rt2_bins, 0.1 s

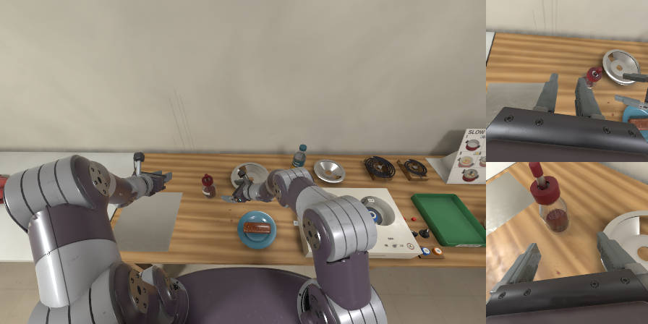R 530 58 109, 44 66 -61, 83 -56 0, 94. L 477 303 293, 76 -13 -64, -18 -98 -1, 31. Base. Head 0 49. Camera 21 1 890, 66 0 -75, 0 -100 0

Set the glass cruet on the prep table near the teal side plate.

0 127 113 137 127 128 119 0 128 128 128 128 128 128 171 128 128 128 128 128
